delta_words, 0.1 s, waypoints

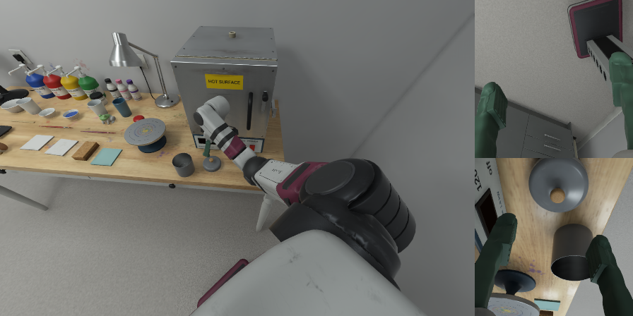R -117 524 481, -25 97 7, -27 0 -96, 70. L -362 225 -89, 0 100 0, 77 0 64, 100. Camera 660, 0 78 62, 100 0 0

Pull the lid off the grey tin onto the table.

done
